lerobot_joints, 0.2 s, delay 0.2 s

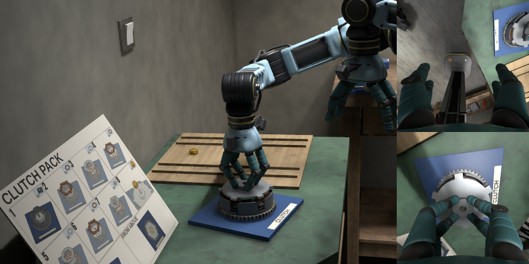R joints 52 55 -50 95 -110 98 113, 495 -319 84, 0 1 -100, -13 99 1, 12, tips 19 -13 130, 19 14 131, -19 15 131, -19 -15 131. L joints 99 2 -81 84 -82 100 -6, 405 -77 250, 0 0 -100, 0 -100 0, 112, tips 19 66 131, 19 -66 131, -19 -66 131, -19 66 131. Torso joints 737. Base. Camera 1408 483 628, -66 -68 -33, -70 71 -8
{"right_j1.pos": 51.6, "right_j2.pos": 55.2, "right_j3.pos": -49.6, "right_j4.pos": 94.7, "right_j5.pos": -110.1, "right_j6.pos": 98.4, "right_j7.pos": 113.2, "right_grip.pos": 10, "right_thumb_x.pos": 19.1, "right_thumb_y.pos": -13.4, "right_thumb_z.pos": 130.2, "right_index_x.pos": 18.6, "right_index_y.pos": 14.4, "right_index_z.pos": 130.6, "right_middle_x.pos": -18.6, "right_middle_y.pos": 15.5, "right_middle_z.pos": 130.6, "right_ring_x.pos": -18.6, "right_ring_y.pos": -15.3, "right_ring_z.pos": 130.6, "left_j1.pos": 99.3, "left_j2.pos": 2.2, "left_j3.pos": -81.0, "left_j4.pos": 84.4, "left_j5.pos": -81.6, "left_j6.pos": 100.1, "left_j7.pos": -6.3, "left_grip.pos": 100, "left_thumb_x.pos": 18.6, "left_thumb_y.pos": 66.1, "left_thumb_z.pos": 131.0, "left_index_x.pos": 18.6, "left_index_y.pos": -66.1, "left_index_z.pos": 131.0, "left_middle_x.pos": -18.6, "left_middle_y.pos": -66.1, "left_middle_z.pos": 131.0, "left_ring_x.pos": -18.6, "left_ring_y.pos": 66.2, "left_ring_z.pos": 131.0, "t1.pos": 737.0, "forward.pos": 0.0, "left.pos": 0.0, "turn_left.pos": 0.0}

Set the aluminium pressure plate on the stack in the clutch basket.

{"right_j1.pos": 50.6, "right_j2.pos": 55.1, "right_j3.pos": -50.0, "right_j4.pos": 94.3, "right_j5.pos": -110.8, "right_j6.pos": 97.0, "right_j7.pos": 113.0, "right_grip.pos": 0, "right_thumb_x.pos": 18.1, "right_thumb_y.pos": -0.6, "right_thumb_z.pos": 125.2, "right_index_x.pos": 18.6, "right_index_y.pos": -7.2, "right_index_z.pos": 120.6, "right_middle_x.pos": -18.6, "right_middle_y.pos": -6.2, "right_middle_z.pos": 120.6, "right_ring_x.pos": -18.6, "right_ring_y.pos": 6.6, "right_ring_z.pos": 120.7, "left_j1.pos": 99.3, "left_j2.pos": 2.2, "left_j3.pos": -81.0, "left_j4.pos": 84.4, "left_j5.pos": -81.6, "left_j6.pos": 100.1, "left_j7.pos": -6.3, "left_grip.pos": 100, "left_thumb_x.pos": 18.6, "left_thumb_y.pos": 66.1, "left_thumb_z.pos": 131.0, "left_index_x.pos": 18.6, "left_index_y.pos": -66.1, "left_index_z.pos": 131.0, "left_middle_x.pos": -18.6, "left_middle_y.pos": -66.1, "left_middle_z.pos": 131.0, "left_ring_x.pos": -18.6, "left_ring_y.pos": 66.2, "left_ring_z.pos": 131.0, "t1.pos": 737.1, "forward.pos": 0.1, "left.pos": -0.2, "turn_left.pos": 0.0}
